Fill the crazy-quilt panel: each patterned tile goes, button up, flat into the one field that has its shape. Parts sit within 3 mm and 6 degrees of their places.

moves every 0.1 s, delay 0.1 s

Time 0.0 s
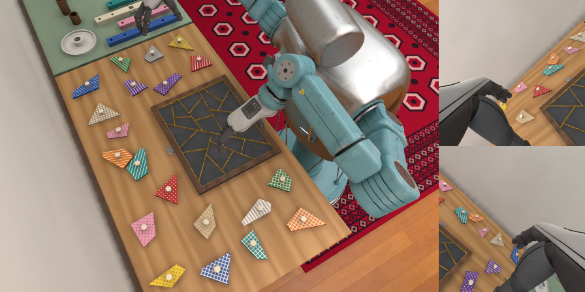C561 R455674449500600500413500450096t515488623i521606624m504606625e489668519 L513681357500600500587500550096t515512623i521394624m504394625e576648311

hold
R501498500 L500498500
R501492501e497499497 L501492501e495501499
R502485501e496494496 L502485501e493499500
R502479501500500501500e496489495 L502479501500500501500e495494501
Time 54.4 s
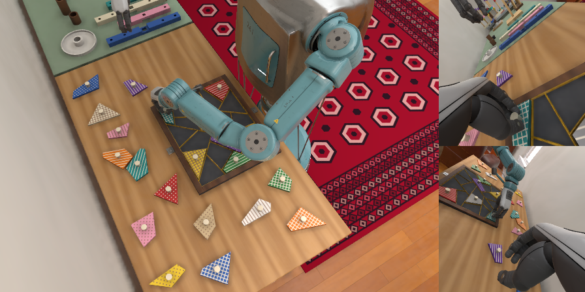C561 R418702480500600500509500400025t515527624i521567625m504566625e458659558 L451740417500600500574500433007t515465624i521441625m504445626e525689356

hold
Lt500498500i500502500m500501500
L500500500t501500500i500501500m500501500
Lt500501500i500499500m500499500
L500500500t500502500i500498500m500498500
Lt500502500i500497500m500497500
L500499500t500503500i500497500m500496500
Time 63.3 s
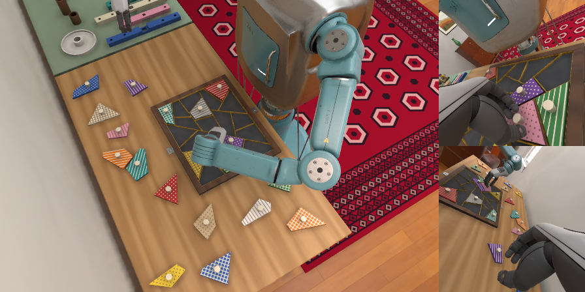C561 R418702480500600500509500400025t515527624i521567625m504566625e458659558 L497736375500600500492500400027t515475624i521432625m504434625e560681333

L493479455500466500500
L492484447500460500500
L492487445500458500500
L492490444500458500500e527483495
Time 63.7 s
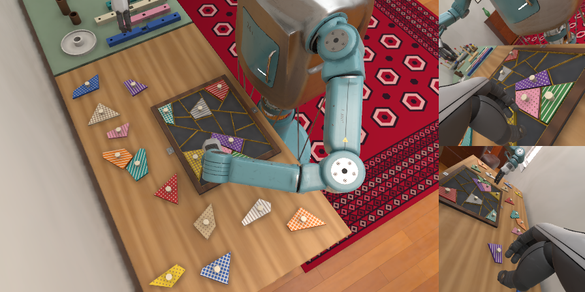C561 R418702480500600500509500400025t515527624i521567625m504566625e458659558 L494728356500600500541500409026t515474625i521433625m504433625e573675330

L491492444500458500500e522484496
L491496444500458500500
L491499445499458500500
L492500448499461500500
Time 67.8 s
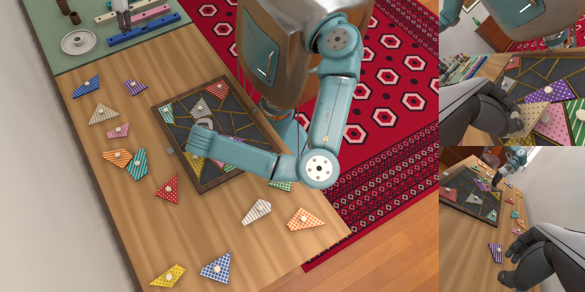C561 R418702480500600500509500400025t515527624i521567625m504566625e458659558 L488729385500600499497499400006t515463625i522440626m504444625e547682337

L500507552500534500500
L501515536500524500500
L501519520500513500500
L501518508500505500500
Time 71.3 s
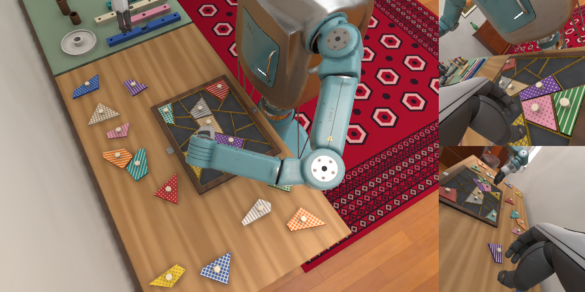C561 R418702480500600500509500400025t515527624i521567625m504566625e458659558 L490726367500600500514500401025t515473624i521434626m504433625e560677332

L505499430500468500500
L505501430499468500500
L505500429499468500500
L505500429499468500500
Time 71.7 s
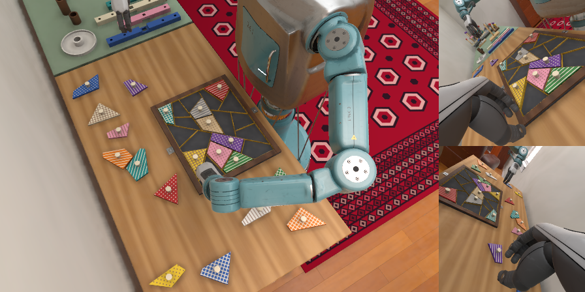C561 R418702480500600500509500400025t515527624i521567625m504566625e458659558 L493725337500600501557500418025t515473624i521434626m504433625e573672329

L504500430499468500500e507492498
L504500430499468500500e501493498
L504500430499468500500
L504500435499470500500
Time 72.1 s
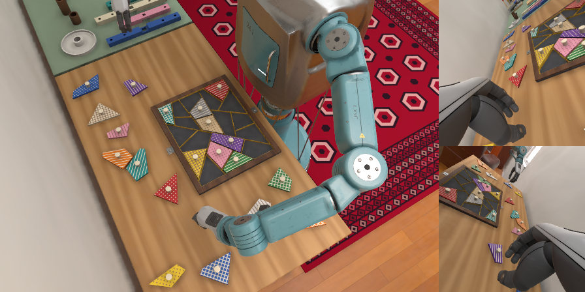C561 R418702480500600500509500400025t515527624i521567625m504566625e458659558 L495725308500600501588500453025t515473624i521434626m504433625e576670328

L503501443499474500500
L501500461499482500500
L500500479499490500500
L499500492499496500500
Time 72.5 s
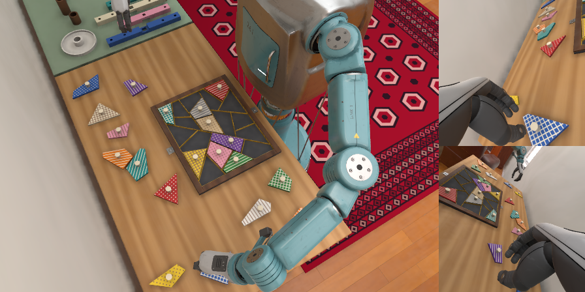C561 R418702480500600500509500400025t515527624i521567625m504566625e458659558 L498725284500600501599500489025t515473624i521434626m504433625e570670328

hold
hold
hold
hold
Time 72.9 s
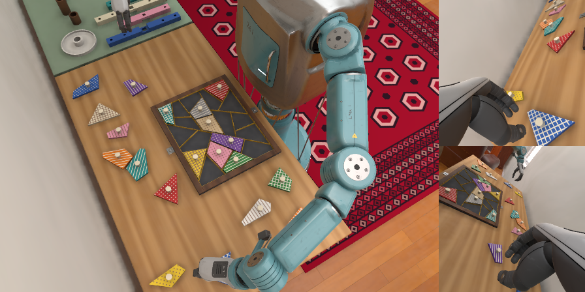C561 R418702480500600500509500400025t515527624i521567625m504566625e458659558 L497725282500600500600500492025t515473624i521434626m504433625e570670328

L501515506
L501530511
L501536511
L500531508t500498500i500503500m500503500
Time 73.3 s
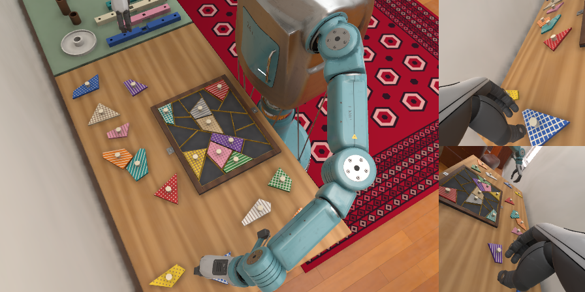C561 R418702480500600500509500400025t515527624i521567625m504566625e458659558 L498731285500600500600500491025t515473624i521434626m504433625e571672329

L500523504t500496500i500506500m500505500
L500514501m500505500
L500506500t500496501i500506500m500505500
Li500506500m500505500
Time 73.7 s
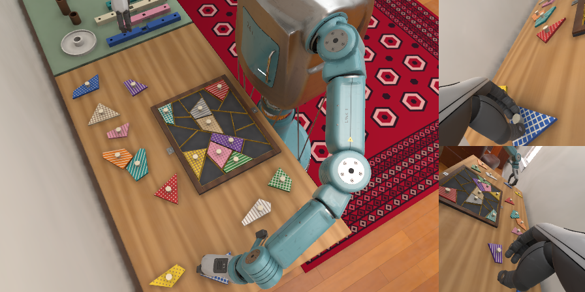C561 R418702480500600500509500400025t515527624i521567625m504566625e458659558 L498742287500600500600500491016t515469624i521439626m504438625e570677330

Lt500496500i500506500m500505500
Lt500494500m500505500
Lt500499499i500501499m500505500
Lm500505500
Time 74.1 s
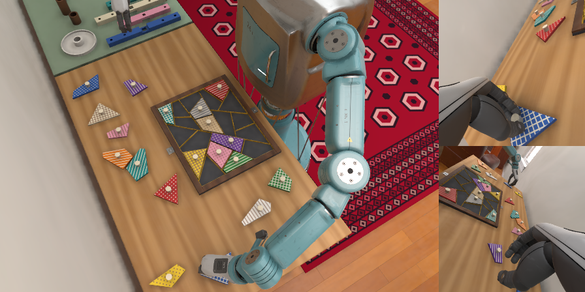C561 R418702480500600500509500400025t515527624i521567625m504566625e458659558 L498742287500600500600500491010t515468625i521443626m504443626e570677330

Lt501496499i500504499m500501500
L500497500t501492499i500506499m500500499
L500490500
L500482503500499500500e510488496
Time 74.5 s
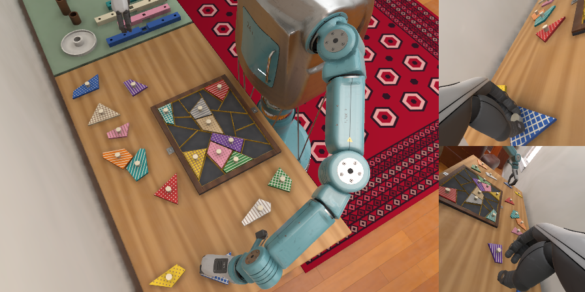C561 R418702480500600500509500400025t515527624i521567625m504566625e458659558 L498741287500600500600500491008t515467625i521443626m504446626e570677330

L500474507500497500500
L498473519500493500500
L497478536500488500500
L496486550500484500500
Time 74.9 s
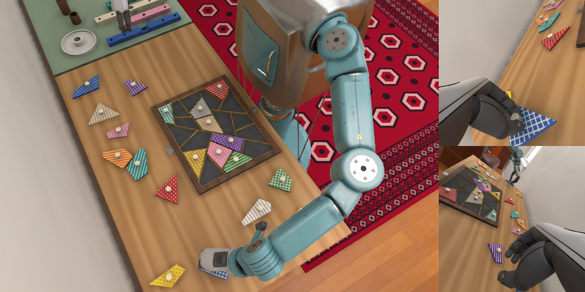C561 R418702480500600500509500400025t515527624i521567625m504566625e458659558 L497732290500600500600500496007t515466625i522443626m504445625e577671329

L495493558501481500500
L494499563501480500500
L493500566501479500500
L493499568501478501500
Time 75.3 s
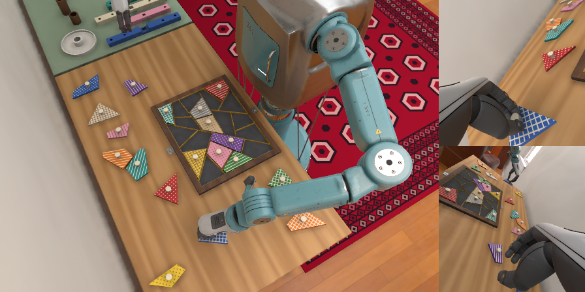C561 R418702480500600500509500400025t515527624i521567625m504566625e458659558 L495729316501600499597499525007t515466625i522443626m504445625e588666329

L493499568501478501500
L493500566501478501500
L493501564500478501500
L494505557500480500500
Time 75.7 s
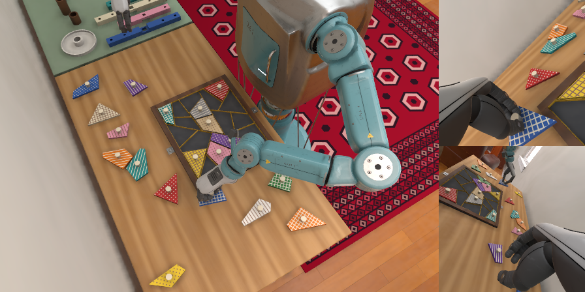C561 R418702480500600500509500400025t515527624i521567625m504566625e458659558 L492729341500600500587500550007t515466625i522443626m504445625e583672330

L496512542500485500500
L498518526500491500500
L499518512500496499500
L500515503
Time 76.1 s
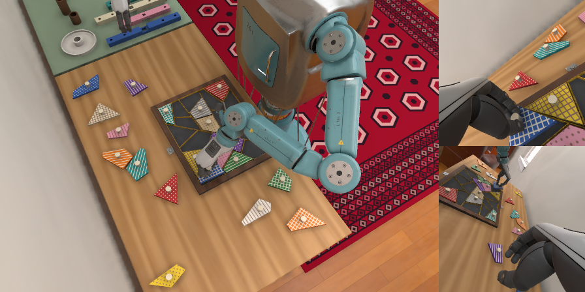C561 R418702480500600500509500400025t515527624i521567625m504566625e458659558 L490733359499600500573500568007t515466625i522443626m504445625e569685334

hold
hold
L500500500
hold
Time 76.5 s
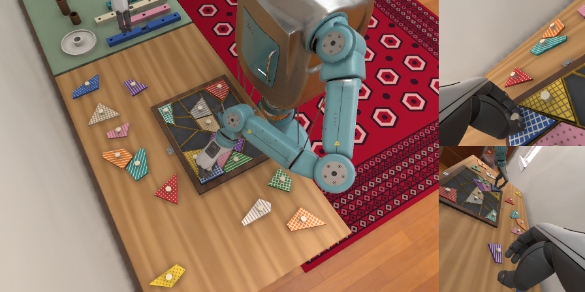C561 R418702480500600500509500400025t515527624i521567625m504566625e458659558 L490737360501600500573500569007t515466625i522443626m504445625e569687335

hold
L500502500500498500500
L500504499500496501500
L500506499
L500508499500498500500
L499506500
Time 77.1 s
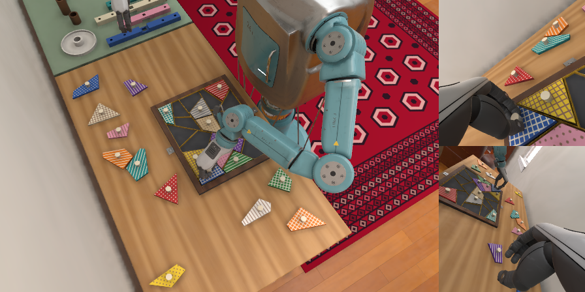C561 R418702480500600500509500400025t515527624i521567625m504566625e458659558 L490738360500600500570500571007t515466625i522443626m504445625e569688336

hold
L500501500
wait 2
L500500500t501496499i499504499
Lt500499500i500501500
Lt500501500i500499500m500499500
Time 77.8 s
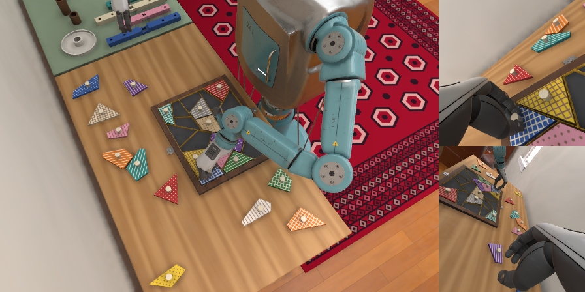C561 R418702480500600500509500400025t515527624i521567625m504566625e458659558 L490740360500600500570500572008t514466625i521443627m504445625e568689336

Lt500502500i500498500m500498500
L500500500t500502500i500498500m500497500
L500499500t500503500i500497500m500497500
L500496500t501506499i500491499m500493500
L499492499500502500500i500491499m500491500
L495486497500507500500t501503499i500494499
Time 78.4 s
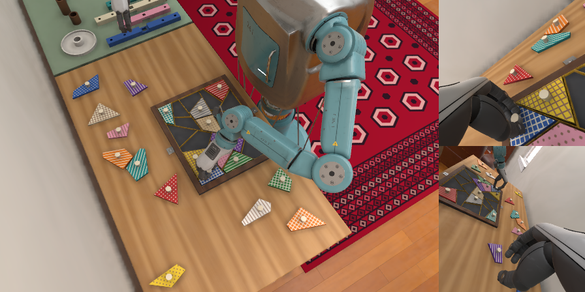C561 R418702480500600500509500400025t515527624i521567625m504566625e458659558 L490739360500600500570500572016t514471625i521439626m504441625e568689336

L490480495500514500500
L482478491500526500500
L474480487500537500500
L470484485500543500500
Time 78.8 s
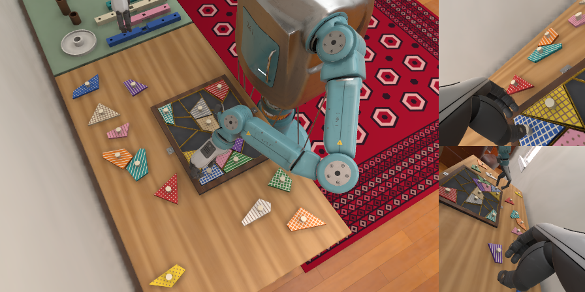C561 R418702480500600500509500400025t515527624i521567625m504566625e458659558 L484731357500600500587500550026t515473624i521433625m504433625e570681332

L469487485501545500500
L470491485501544500500i500501500e484482495
L471494485501542501500e476486498
L471496485500540501500
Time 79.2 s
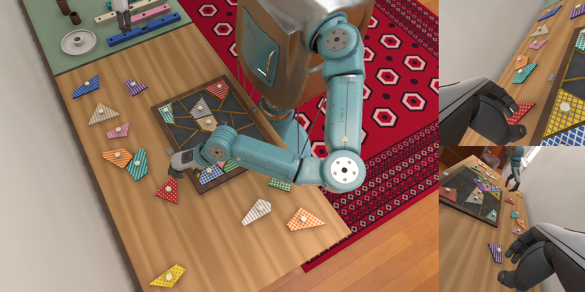C561 R418702480500600500509500400025t515527624i521567625m504566625e458659558 L472726351501600500599499489025t515473624i521433625m504433625e564673330

L472498486500540501500
L473499487500540501500
L474500487500538501500
L478500490500533501500
